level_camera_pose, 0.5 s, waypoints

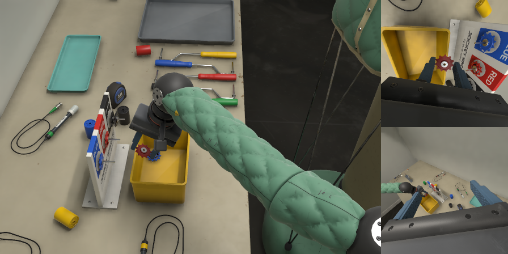R -80 394 1161, -62 40 -68, -73 3 68, 110. L -110 815 728, -37 93 8, -90 -38 20, 40. Camera 1762, 0 71 70, 100 0 0
R480599540438540432427503568110 L473704432463593508410462520040

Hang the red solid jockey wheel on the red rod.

L472703434448584512430450550030
